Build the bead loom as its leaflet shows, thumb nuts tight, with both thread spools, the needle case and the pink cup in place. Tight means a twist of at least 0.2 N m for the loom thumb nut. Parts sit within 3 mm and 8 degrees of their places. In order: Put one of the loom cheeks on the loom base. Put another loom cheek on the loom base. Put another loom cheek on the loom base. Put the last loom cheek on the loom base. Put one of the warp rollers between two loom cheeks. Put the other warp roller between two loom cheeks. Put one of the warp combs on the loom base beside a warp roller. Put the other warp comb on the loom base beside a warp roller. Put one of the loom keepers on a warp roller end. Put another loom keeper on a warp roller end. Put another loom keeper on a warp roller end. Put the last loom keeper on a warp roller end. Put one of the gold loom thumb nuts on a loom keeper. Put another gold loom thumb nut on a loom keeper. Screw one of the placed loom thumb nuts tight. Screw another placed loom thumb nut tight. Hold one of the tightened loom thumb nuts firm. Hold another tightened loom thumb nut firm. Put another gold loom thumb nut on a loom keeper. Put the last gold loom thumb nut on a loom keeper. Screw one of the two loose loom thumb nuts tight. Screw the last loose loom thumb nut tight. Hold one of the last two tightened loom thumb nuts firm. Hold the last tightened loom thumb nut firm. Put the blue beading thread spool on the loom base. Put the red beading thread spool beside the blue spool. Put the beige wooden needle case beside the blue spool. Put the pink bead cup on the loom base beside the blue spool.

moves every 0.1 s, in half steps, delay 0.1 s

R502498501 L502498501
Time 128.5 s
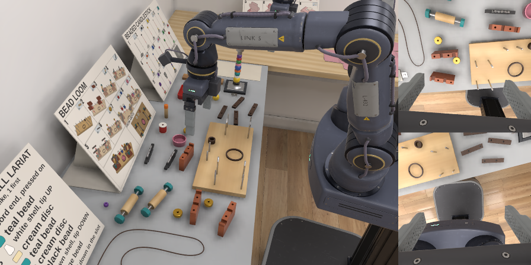C539 R563621512500600500535500594110e637560538 L505638432500600500535500594110e576565401

B504503505
B515511519
B527521536
B535528547
B538531550
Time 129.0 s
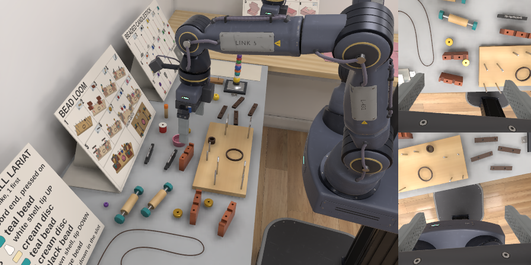C539 R551621504500600500528500596110e626560535 L499638420500600500528500596110e572565396

R501500496 B533526543
B524518531
hold
hold
hold
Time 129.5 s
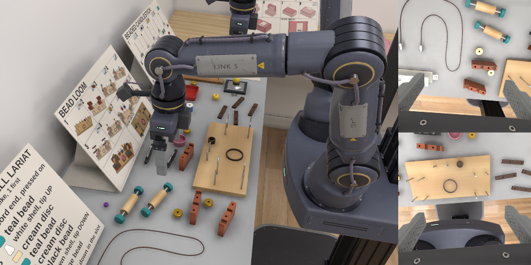C539 R531621488501600500517499598110e601560527 L488639399501600500517500598110e565565382

hold
hold
hold
hold
R493520494500488500460 L516516502500486500460
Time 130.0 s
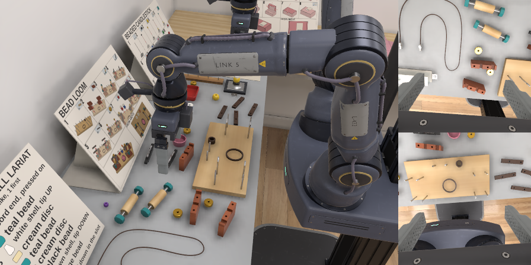C539 R532621489500600500518500598110e601560527 L489638399500600500518500598110e564565382

R479544486500474500460 L532538505500470500460
R463574475500456500460 L550566506500452500460
R453596468500444500500 L566586510500436500500
R446610464499436502460 L576600511500426500460
R444614463499434502460 L578604512500422500460
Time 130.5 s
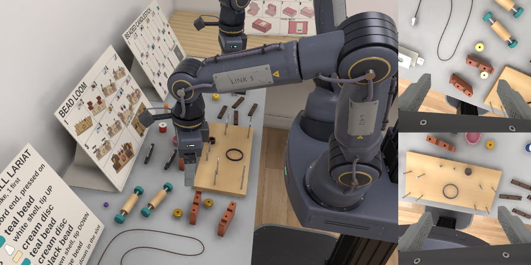C539 R525635484501600500489500599091e590562524 L498651401500600500485500599092e569564382

R444612463499432502460 L580604510499422502460
R442616463499430502469 L582606511499420502461
R440616462499432502500 L578600512502424501500
R442612463499434502500 L568588511502432501500
R442610463499434502500 L556570507500446500500
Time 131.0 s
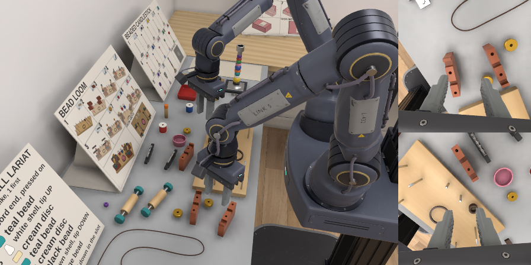C539 R508668473501600500430500572031e566572518 L520681404500600500422500562038e569563383

R449600467499440502500 L536544504500464500500
R460580474499452502500 L520520503500482500500
R474552482499468502500 L508504502
R488524492499484502500
R497508497499494502500
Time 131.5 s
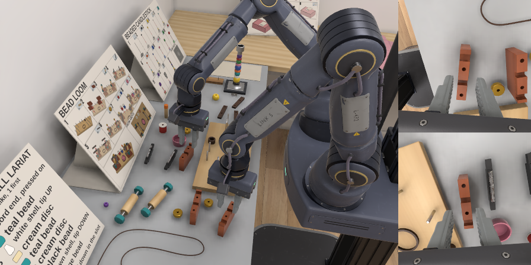C539 R498689466501600500407501537031e547588512 L526689405500600500410500543031e564564386

hold
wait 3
R501498502
R503496503 L504498501
hold
hold
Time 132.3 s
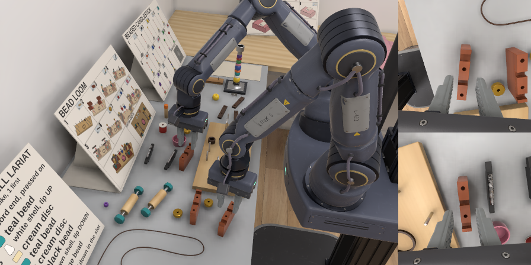C539 R498689466500600500407500536031e547589512 L526689405500600500410500543031e564564386

hold
R500524500 L502524501
R498550499 L502548499
R500556500 L502554499
R500544500 L502544501
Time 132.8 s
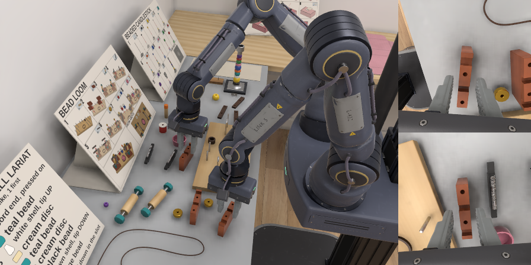C539 R497695466500600500407500536031e545591511 L526695405500600500410500543031e559566388

R504524501 L504524501
R504510501 L504508501
hold
hold
R500498500500500500469 L500498500499500502469
hold
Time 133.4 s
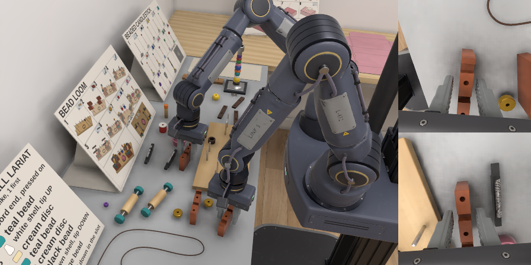C539 R498700466500600500407500536031e543594510 L527700405500600500410500543031e553569391

L502498501500500500500
hold
hold
L501500502
hold
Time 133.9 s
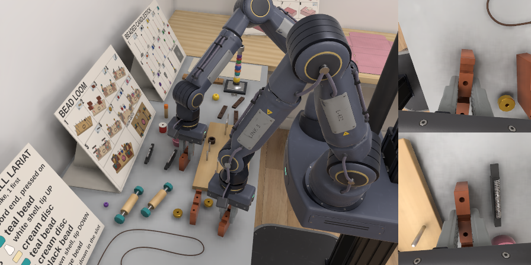C539 R498700466500600500407500536016e543594509 L527700405500600500410500543016e553569391

hold
R504474501
R505446504499508502500 L501496502500502500500
R515426515499534502500 L500476506499510502500
R527424528498562499500 L501456513500526500500
R539440538498584499500 L500448529500556500500
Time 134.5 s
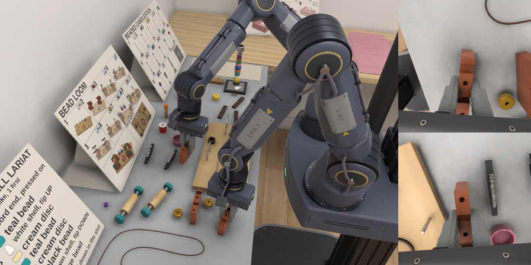C539 R498691467499600500411499545016e547588511 L526699405500600500411500546016e554568391

R541462540501596498500e547454511 L496454543500584500500
R542478541501602498500e542462508 L494460552500602500500
R542484543500602500500 L495466555500608500500
R542484543500602500500 L495466555500610500500
R544484544500604500500 L497466555500610500500
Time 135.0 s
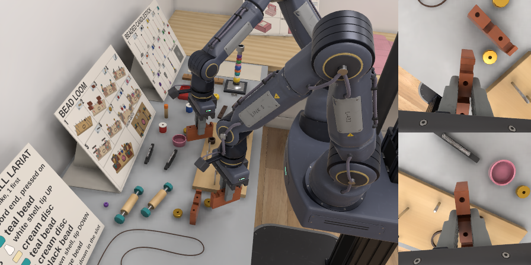C539 R508681477500600500473500596016e560576514 L525687416500600500464500593016e561565387

R544486542500602500500 L495466555500610500500
R542486543500602500500 L497468555500610500500
R542486543498602499500 L495468555500608500500
R542486543498602499500 L495468555500608500500
R542486541500602500500 L495468555499608502500
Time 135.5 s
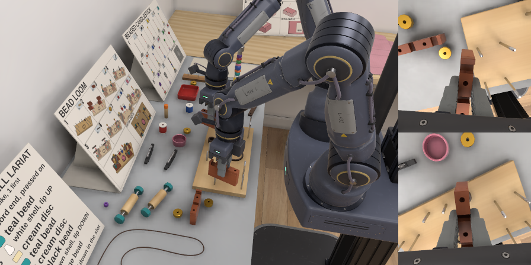C539 R518678487499600500553500585016e572567514 L524680428500600500550500587016e560566386

R542484541501602498500 L495468555499608502500
R542484541501600498500 L495474555500608500500e468516503
R539488538500592500500 L495484548500598500500e462520504
R529498529500570500500 L497508534500570500500e464520509
R521506521500548500500 L498524520500542500500
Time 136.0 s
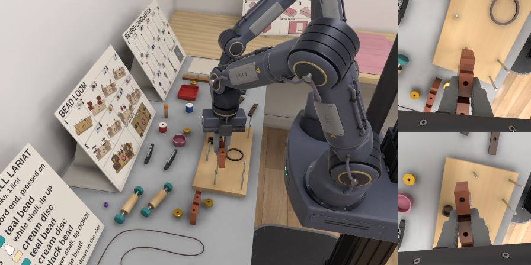C539 R529675499500600500600500504016e584562514 L521672444500600500600500501016e553569387

R510508509500522500500 L502522509500518500500
hold
hold
hold
hold
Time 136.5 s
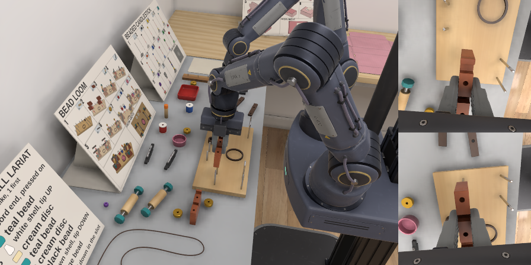C539 R531676502500600499598500481016e585561514 L521676446500600500598500481016e549572389

hold
hold
R502500499
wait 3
R502500501 L500500500
R500504500 L501504498
R501506498 L501508498
L501510498
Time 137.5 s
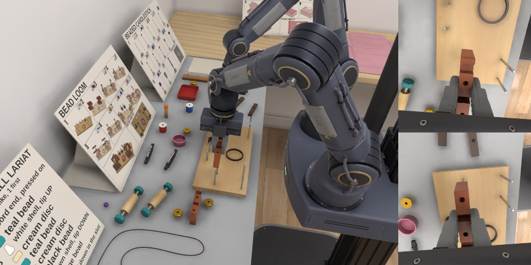C539 R531677502500600500598500482016e585561514 L521677446500600500598500482016e549572389

R502502499 L500508500
R502506501 L502508501
R502510501 L502508501
R502510501 L502510501
R502510501 L502510501
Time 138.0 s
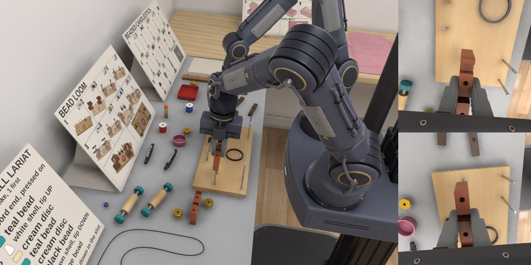C539 R531679501500600500598500482016e583562513 L521679446500600500598500482016e547573390

R502510501 L502508499
R502510499 L502508499
R502510499 L502508501
R502508501 L502508501
hold
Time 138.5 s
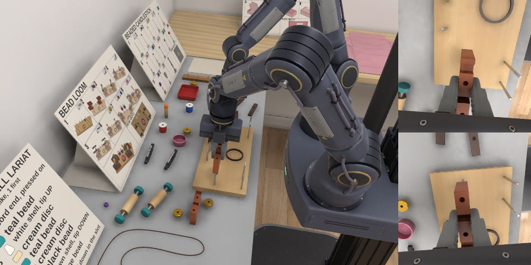C539 R531682501500600500598500482016e581563512 L521682446500600500598500482016e546574391

R502500501
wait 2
R502518499 L502518501
R502540499 L502538499
R502554501 L502554501
R502552501 L500554500
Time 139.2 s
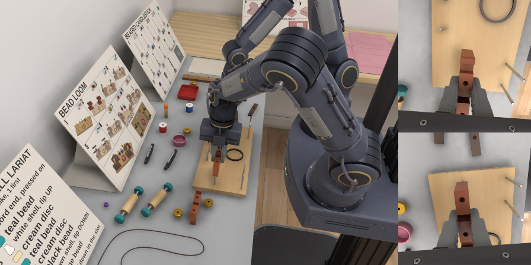C539 R531684501499600500598500482016e577564511 L521685446500600500598500482016e543575392

R502540501 L500540500
R502526501502500501510 L502526499499500502510
R502512501502500501509 L502512499499500502509
R501504498500500500500
L502500501
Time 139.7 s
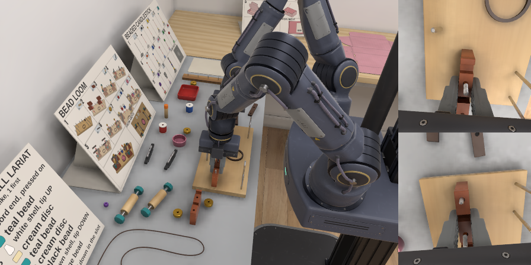C539 R531695502500600500598500482015e569568508 L521696446499600500598500482016e538579396

R502498501
hold
R502498501
hold
hold
R501474504500498500500 L502474501
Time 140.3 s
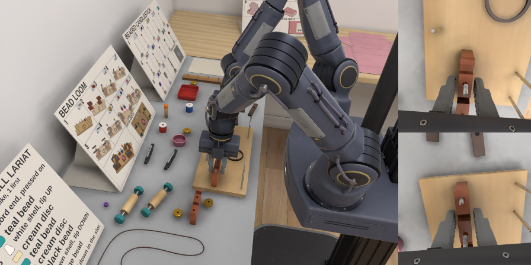C539 R531695501500600500598500482025e569568508 L521696446499600500598501482025e538579396

R501450513500492500536 L499448496
R499432541500474500500 L489430474
R496432574500456500500 L477436448500500500506
R492436595500444500500 L462466421
R489438607500436500500 L452496399
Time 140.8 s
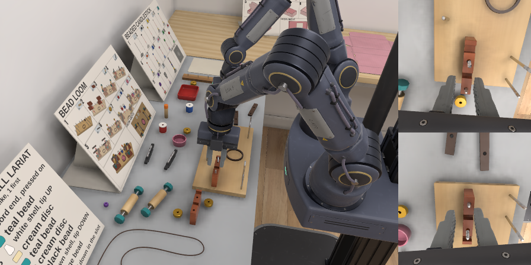C539 R531685507500600500600500494025e579564517 L519685443499600500598501482025e546574388

R489440611500432500500 L446514389
R490444609502432501500 L452518399
R490444609502432501500 L467522426
R490444609502434499500 L483526458
R489442611500432500500 L492518483
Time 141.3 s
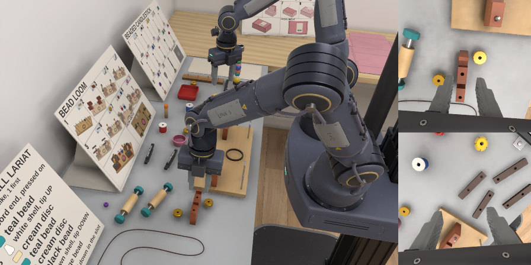C539 R527669537500600500584500554061e590564531 L507686417500600500598500482031e550575377

R490444609500434500500
R492446602500438500500
R492450593502442501500
R495462569502456501500
R498476545502470501500
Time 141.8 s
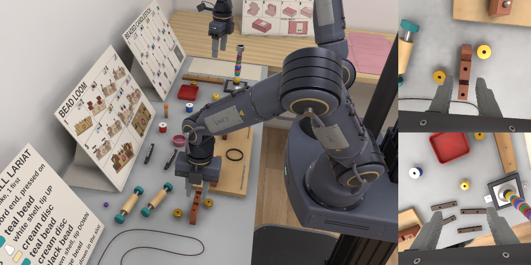C539 R524654565500600499542501591061e591566537 L505689414499600500598501482031e548577376

R500488523502484501500
hold
hold
hold
L502524499
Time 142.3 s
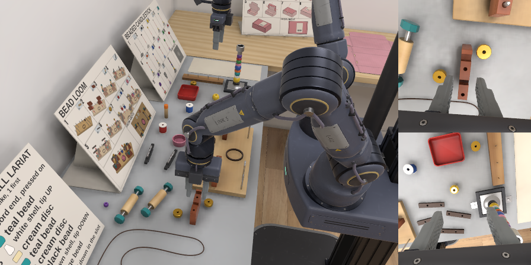C539 R523651571500600500528500596061e590567539 L505689414499600500598501482031e548576376

L501548498e465528498
L500556500
L500544500
L502524501
L502510499500500500500
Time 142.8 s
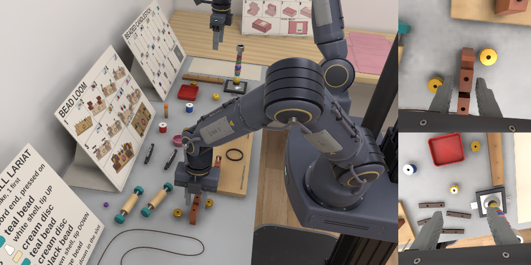C539 R523651571500600500529500596061e590567539 L505698414500600500598500482031e542582376

hold
hold
L502498499500500500469
hold
hold
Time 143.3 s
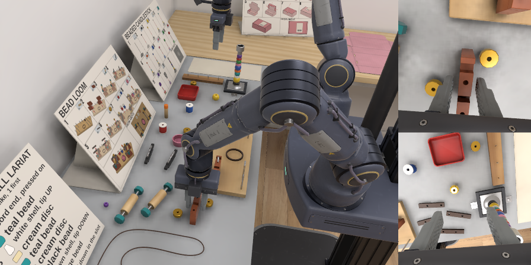C539 R523651571500600500529500596061e590567539 L505700414500600500598500482029e541582377

hold
hold
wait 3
L500474500
L502446501
L509412507
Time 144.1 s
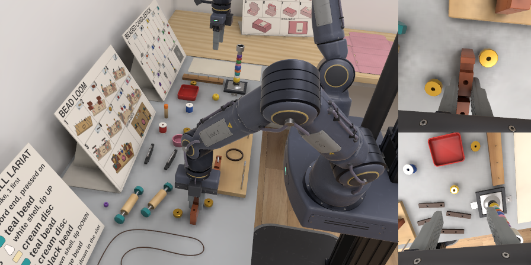C539 R523651571500600500529500596061e590567539 L505699414500600500598500482015e542582376

L523398515
L552414537
L579442560
L594470572
L599480576
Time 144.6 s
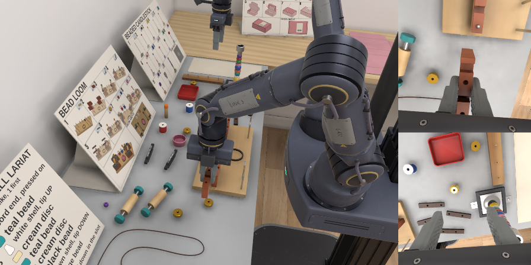C539 R523651571500600500529500596061e590567539 L512679420499600500598501482015e557570377

L600486574
L596488573
L574498554
L550506535
R501498498 L524508517
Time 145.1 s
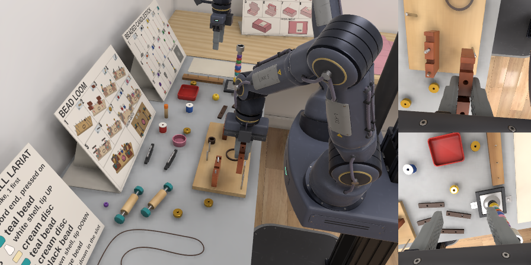C539 R523651571500600500529500596061e590567539 L538675440499600499598501482015e561566384

hold
hold
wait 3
L501498498
hold
hold
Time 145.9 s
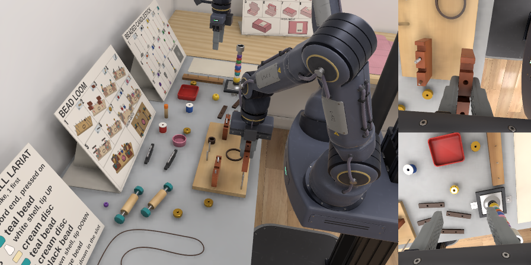C539 R523651571500600500529500596061e590567539 L540676442500600500598500482015e560566386

hold
L501502498
L501504496
L501508496
L501508498
L501510498
L502510499
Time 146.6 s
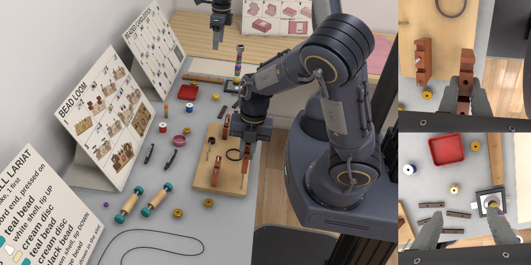C539 R523651571500600500529500596061e590567539 L540677442500600500598500482015e559567386

L502510499
L502508499
L501508498
L502508499
L502510499
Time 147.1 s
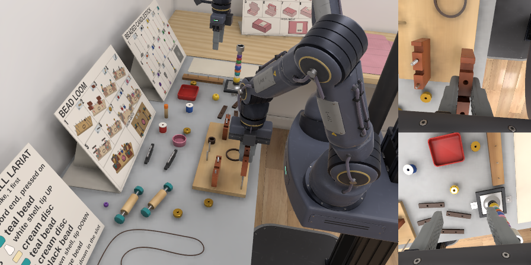C539 R523651571500600500529500596061e590567539 L540680442500600500598500482015e557567387

L502510499
L501508498
hold
hold
L502498499
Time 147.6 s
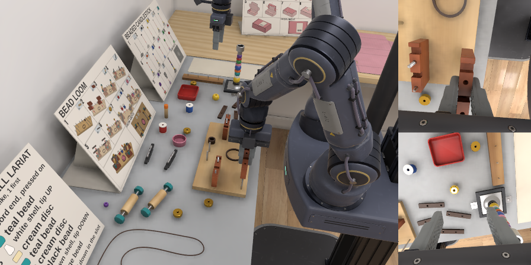C539 R523651571500600500529500596061e590567539 L540682442500600500598500482015e555568388

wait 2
L500518500
L500540500
L502554499
L502552499
L502540499
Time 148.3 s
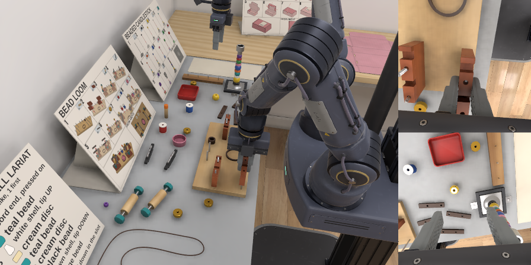C539 R523651571500600500529500596061e590567539 L540689442500600500598500482015e549571392

L502528499502502501510
L502514499502502501509
L501504498500500500500
hold
hold
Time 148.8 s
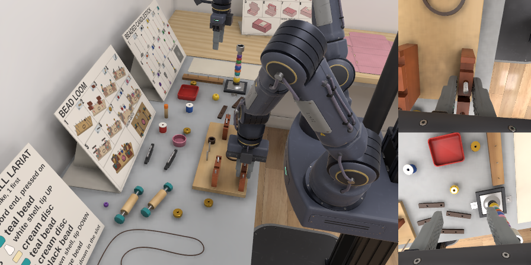C539 R523651571500600500529500596061e590567539 L540695442500600500598500481020e545573396

hold
hold
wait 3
L502470499
L498440493500498500507
L482428468502488501500
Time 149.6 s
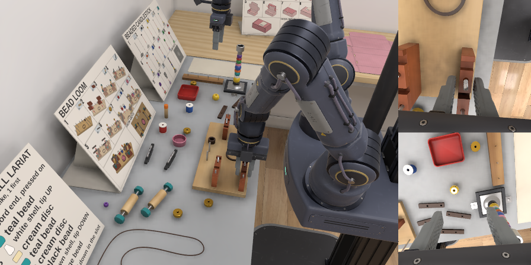C539 R523651571500600500529500596061e590567539 L540694442500600500598500481024e546573395

L462438435500476500500
L443466407500466500500
L433492390500460500500
L429508382500456500500
L429508382500456500500
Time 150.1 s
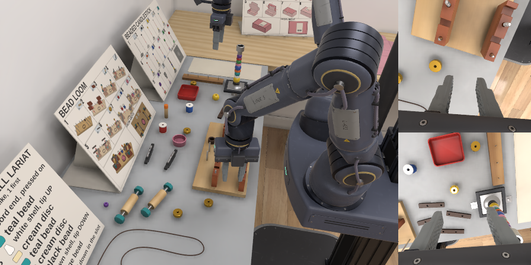C539 R523651571500600500529500596061e590567539 L530682424500600501600500504031e561567380

L429508382498456499500
L428508380498454501500
L429510382499456502500e486520469
L428508380499456502500e480526467
L428508380500456500500
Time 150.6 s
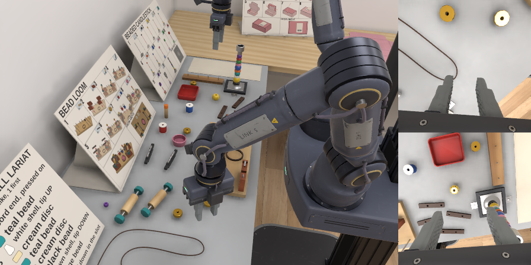C539 R523651571500600500529500596061e590567539 L510685391500600501589500546031e562570372

L427508382498456499500
L427508382498456499500
L427508382499456502500
L429508382499456502500
L431508385499456502500
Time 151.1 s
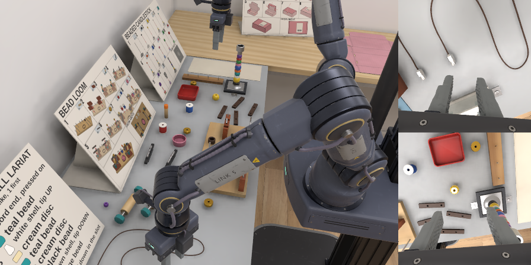C539 R523651571500600500529500596061e590567539 L491687361500600501565499576031e554579364

L430508387498456501500
L436508395498460501500
L449504417499468502500
L466502443499478502500
L483500472
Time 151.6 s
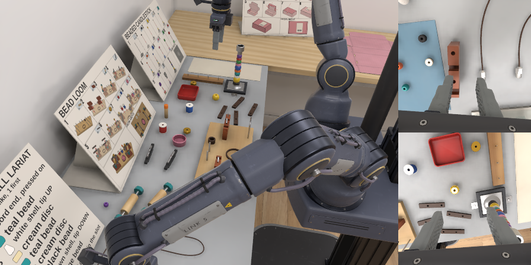C539 R523651571500600500529500596061e590567539 L476689336500600500537500593031e543594358

hold
L500498500500500500500
hold
hold
hold
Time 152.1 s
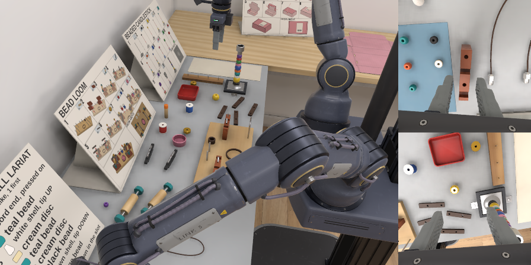C539 R523651571500600500529500596061e590567539 L474689332500600501533500595031e541598357

hold
hold
L503496503
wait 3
L502524499500496500500
L502548499500492500500
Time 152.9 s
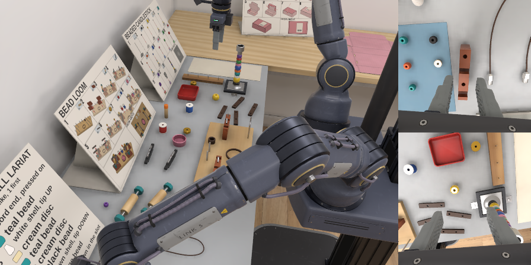C539 R523651571500600500529500596061e590567539 L474689332500600500533500595031e541597357

L502554499
L502542501
L502522501
L502508501
L502500499
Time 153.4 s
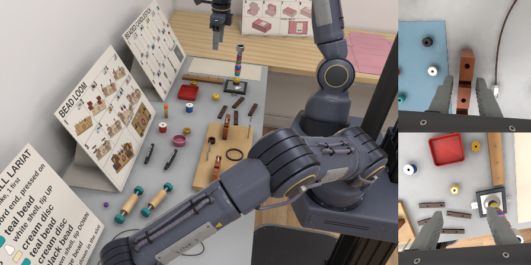C539 R523651571500600500529500596061e590567539 L474700332500600501529499596031e538602356

hold
L502498501500500500469
hold
hold
hold
hold
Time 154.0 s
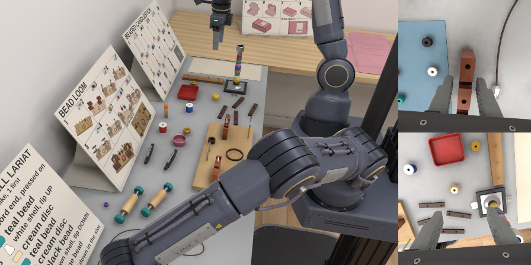C539 R523651571500600500529500596061e590567539 L474700332500600500529500596028e538603356

hold
hold
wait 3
L502468501
L505438505499502502500
L516414532499508502500
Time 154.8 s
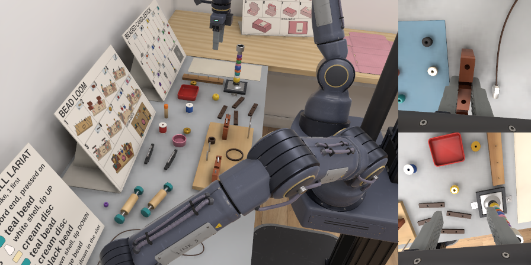C539 R523651571500600500529500596061e590567539 L474699332500600500529499596016e538602356

L532414563500516500500
L546436596501524498500
L557468614501528498500e546434528
L561488623500530500500e544444527
L562490626500532500500
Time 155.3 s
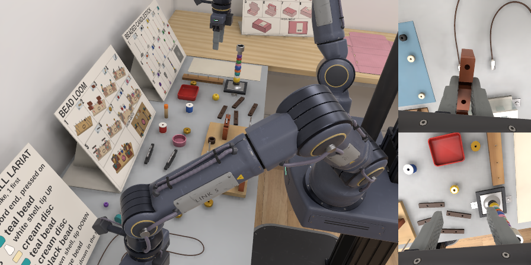C539 R523651571500600500529500596061e590567539 L480682346500600500541500591016e549584363

L562490626501532498500
L560488625501532498500
L560488625500532500500
L561490623502532501500
L561490621502530499500
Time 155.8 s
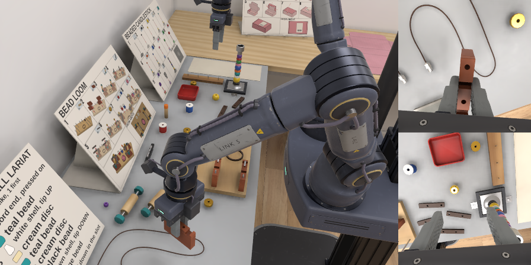C539 R523651571500600500529500596061e590567539 L497680382499600499567501574016e558573371

L562490626501532498500
L561490623500532500500
L561492623500532500500
L561490623502530499500
L561490623501530498500
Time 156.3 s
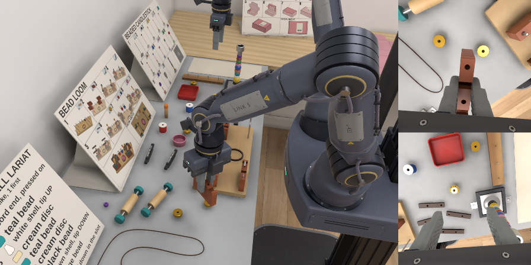C539 R523651571500600500529500596061e590567539 L512677414499600499585501552016e560568378

L560490621500530500500
L560490621502532501500e466506547
L563490624502532499500e462510554
L563492624502532499500e461512566
L560492621500530500500e464514577
